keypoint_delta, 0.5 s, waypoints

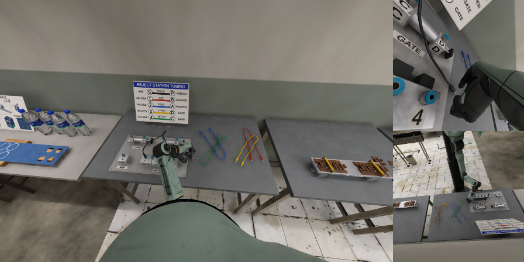R -49 761 452, 38 91 -14, 43 -3 90, 12, tips 22 35 129, 23 78 131, 8 52 90, -14 48 80. Base. Head -15 48. Camera 799, 0 74 67, 100 0 0

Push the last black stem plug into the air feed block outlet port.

R506513508512499511503499523t500500500i500500500m500500500r500500500 B500500500
